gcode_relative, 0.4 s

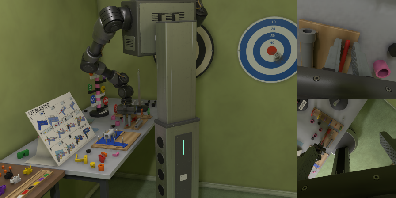R 590 -228 642, 0 0 -100, 0 -100 0, 110. L 323 77 27, 0 0 -100, 73 68 0, 19. Base. Camera -1521 959 716, 84 -48 -25, -50 -87 -3

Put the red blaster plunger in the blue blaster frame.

T2 G91 G1 X0.2 Y0.1 Z-0.3 A0.0 B0.0 C0.0 S0.2
